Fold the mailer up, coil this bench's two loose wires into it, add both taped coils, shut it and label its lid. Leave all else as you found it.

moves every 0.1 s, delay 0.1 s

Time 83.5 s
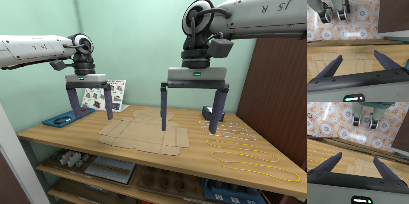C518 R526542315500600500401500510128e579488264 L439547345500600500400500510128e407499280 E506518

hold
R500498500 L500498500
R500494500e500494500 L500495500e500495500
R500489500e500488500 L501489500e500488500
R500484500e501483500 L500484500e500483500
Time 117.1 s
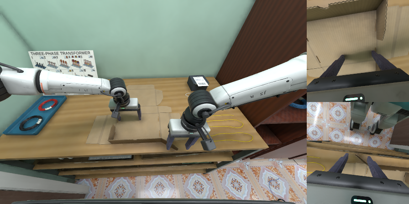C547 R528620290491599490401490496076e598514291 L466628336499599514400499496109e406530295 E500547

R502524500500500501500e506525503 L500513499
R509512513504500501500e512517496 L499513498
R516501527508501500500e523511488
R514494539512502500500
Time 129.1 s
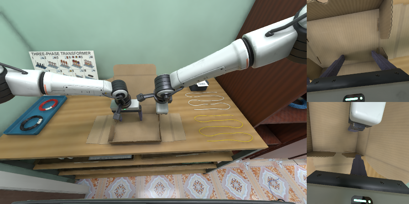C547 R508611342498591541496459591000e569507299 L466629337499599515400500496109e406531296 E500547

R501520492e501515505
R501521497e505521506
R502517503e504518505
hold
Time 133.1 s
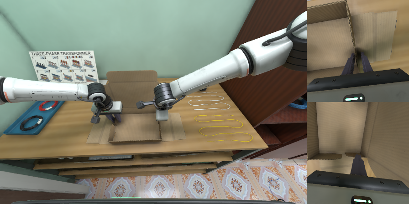C547 R507614338497590543496457590000e570511300 L446629334499598517400499496025e390529286 E500547

R500502501499500500540
R500504500499500500539 L499511501
hold
hold
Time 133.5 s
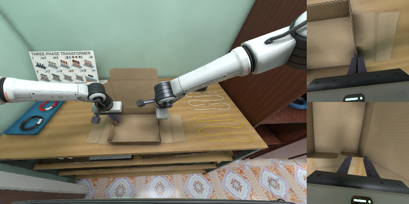C547 R507612340497590543497457590048e571510299 L446629335499598518400500496002e390530286 E500547

R499509496
hold
hold
hold
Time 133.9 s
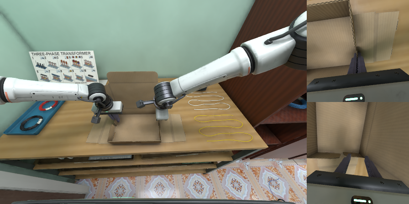C547 R507613338497591542496458591055e570510300 L446629335499598518400500496002e390530286 E500547

hold
L498511500499499500500
R500502502499500499500
R501495502498500499500
R502489493497500500500
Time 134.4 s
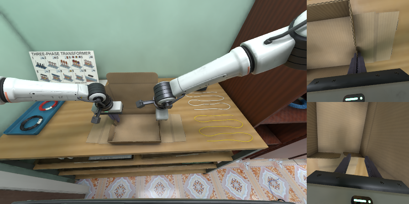C547 R508612338498591541496459591056e571510299 L446629334499598518400500496002e390529286 E500547

R502485479494500500500
R502491467492500499500
R502498462491500499500
R502507466493500500500e502496498
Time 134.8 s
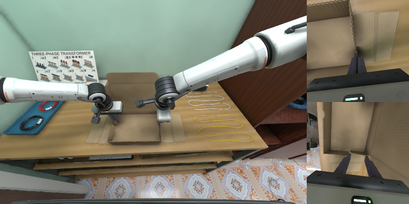C547 R509608327499595533496467594056e573506298 L446629335499598518400500496002e390529286 E500547

R501514476496500500500
R500518487
R500519494
R501513494
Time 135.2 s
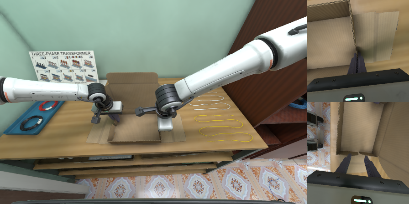C547 R509611319498595530496470595052e573506297 L446629334499598518400500496002e390530286 E500547

R503500494497498499500
R513493500496490496500
R524492509496480494500
R531492515497474493500
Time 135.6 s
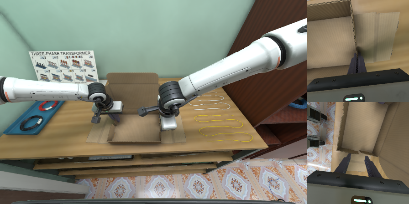C547 R513609319498597526485474595056e576505297 L447629334499598518400500496002e391529286 E500547

R533494515497472493500
R533496513496471494500 L497511500500499499500
R532499511496470496500
R531501510497470498500e534507485 L497511500500499497500
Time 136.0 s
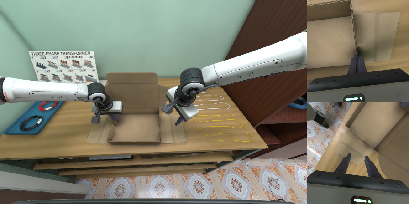C547 R527606324497598520445481581056e591505291 L447629334500598518400501496002e390529286 E500547

R531502510497470500500e533508483 L497510500500499494500
R530501510497470500500 L497510500500499493500
R530502509497469500500 L497511500500499493500
R530504508497470500500 L498511500500499493500
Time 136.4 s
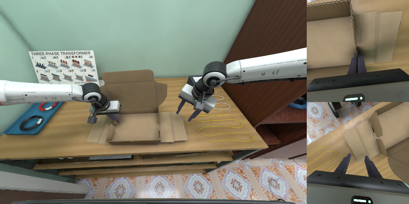C547 R542606328488599512412484545056e608511283 L447629334509598518401510496002e386531282 E500547

R528507507498471501500 L498511500500499493500
R521516505498474504500 L498511500500499494500
R514526503499478507500 L498511500500499496500
R507529502499482509500
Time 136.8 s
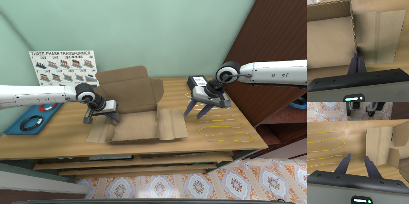C547 R552613330479598503403479510056e616520279 L447628334517597518402518496002e383532279 E500547

R504525501499487508500 L498511500500499499500
R502517500500492505500
hold
hold
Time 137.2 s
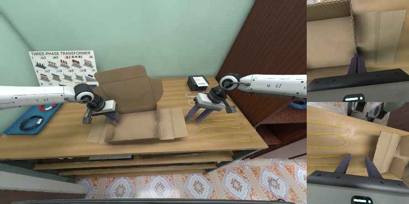C547 R553620329471596499404471497056e618526278 L446628334518597518402519496002e382532278 E500547

hold
hold
R493504493499503501500e500498500
R487506486499505502500e502496497
R487504489499504503500e503501497
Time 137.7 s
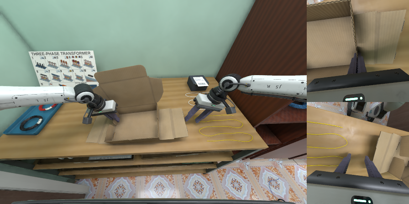C547 R552621328470595499405470499056e618526278 L447629334518597518402519496002e382532278 E500547

R489501496499502504500e502503498
R490499500499502506500 L498511500500499502500
R491499500499502507500 L498511500500499505500
R488497500499503508500 L498511500500499506500
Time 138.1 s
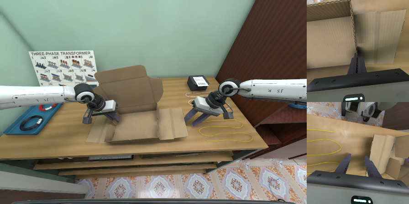C547 R548621325464593500407465503055e619526276 L446628334517597518402517496002e383532279 E500547

R486497499498503509500 L498511500500499506500
R483496499498503509500 L498511500500499506500
R481496499498503509500 L498511500500499505500
R478495499497503510500 L497511500500499505500
